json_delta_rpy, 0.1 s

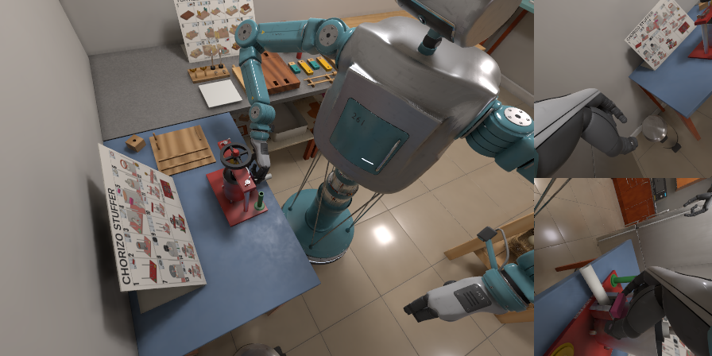R 374 -232 78, 48 -14 -87, 29 96 0, 36, tips 15 12 124, 15 83 125, 6 44 74. L 448 334 302, 1 1 -100, -90 43 0, 19, tips 15 -23 124, 16 -70 125, 6 -44 74. Base. Camera 754 119 840, -45 -33 -83, -70 71 10

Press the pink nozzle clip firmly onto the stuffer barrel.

{"right": {"position": {"x": 0.1, "y": -1.0, "z": 0.1}, "grip": 0.37}}
